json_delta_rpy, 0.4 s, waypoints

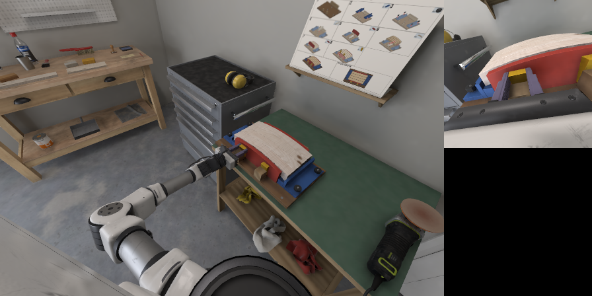R 821 161 77, 86 -50 -6, -50 -87 0, 33. Base. Head 22 45. Camera 243 30 662, 66 27 -70, 37 -93 0

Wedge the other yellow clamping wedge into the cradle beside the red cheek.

{"arm": {"position": {"x": 0.9, "y": -0.4, "z": -11.6}, "rotation": {"roll": 0.7, "pitch": 1.3, "yaw": 0.2}, "grip": 0.00}, "head": {"pan": -0.1, "tilt": 0.0}}
